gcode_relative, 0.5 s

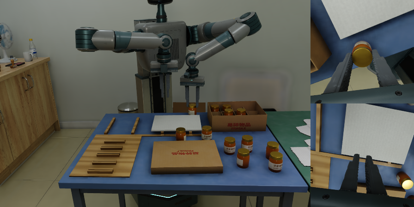R 464 -198 186, 0 0 -100, 48 88 -1, 14. L 376 15 61, 0 0 -100, -69 -72 0, 42. Base. Camera 1588 -747 603, -86 38 -35, 42 91 -5

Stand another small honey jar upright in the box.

T2 G91 G1 X2.3 Y2.9 Z82.0 A0.0 B0.0 C0.0 S29.6
